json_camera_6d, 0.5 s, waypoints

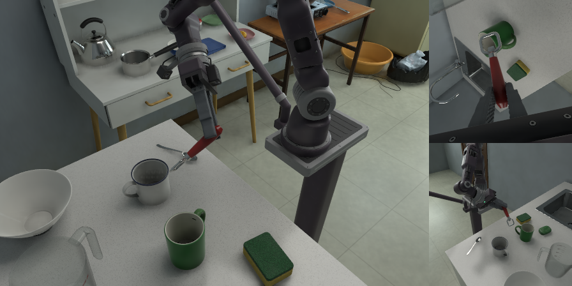R -6 -20 723, 24 95 -20, 26 14 96, 22. Camera 669, -1 -76 -65
{"arm": {"position": [-0.006, -0.020, 0.723], "rotation": [-0.936, 0.279, 0.213, 0.260, 0.141, 0.955], "gripper": 0.022}}

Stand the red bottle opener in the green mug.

{"arm": {"position": [-0.033, 0.003, 0.686], "rotation": [-0.625, 0.396, 0.673, 0.767, 0.153, 0.622], "gripper": 0.000}}
